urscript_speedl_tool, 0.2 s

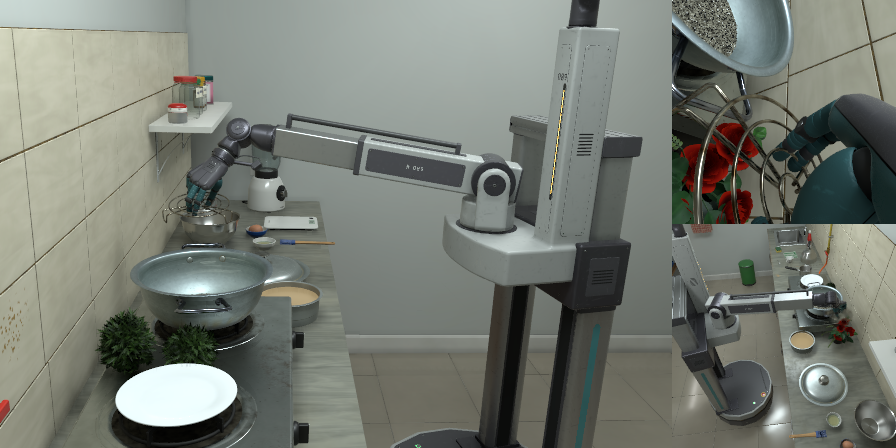R -351 452 1689, -33 93 15, -42 1 -91, 48, tips 15 16 121, 24 79 123, 6 80 123, -8 29 65, -16 31 57. Base. Camera 756, 1 28 96, 100 -3 0

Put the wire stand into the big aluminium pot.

speedl(in_tool([0.142, 0.183, -0.073, -0.08, 0.03, -0.30]), a=5)
rq_move(165)
set_thumb([0.000, 0.000, 0.000])
set_index([0.000, 0.000, 0.000])
set_middle([0.000, 0.000, 0.000])
set_ring([0.000, 0.000, 0.000])
set_little([0.000, 0.000, 0.000])
set_base([0.000, 0.000, 0.00])
